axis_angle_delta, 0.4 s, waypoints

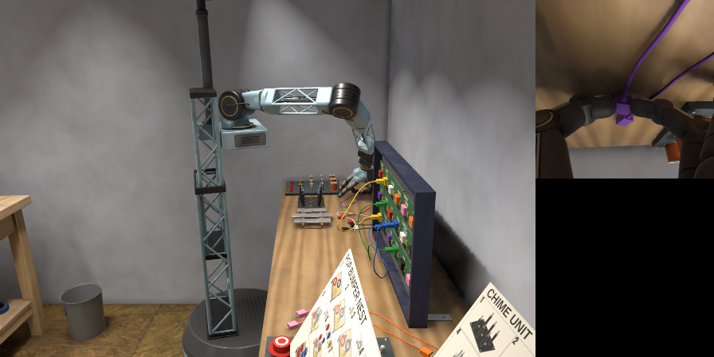R 699 103 17, 4 43 -90, -97 24 7, 14, tips 0 -22 157, 30 112 167, 0 16 159, -30 103 172. Base. Camera -142 -1966 753, 16 95 -28, 98 -18 -5

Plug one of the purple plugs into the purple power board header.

position: -0.1 -0.1 5.2; rotation: 0.01 -0.71 -0.71 0.8; gripper: 0.0; thumb: 0.0 0.5 -0.3; index: 0.0 -1.3 0.8; middle: 0.0 -0.5 -0.2; ring: 0.0 -0.9 0.4
base: 0.0 0.0 0.1
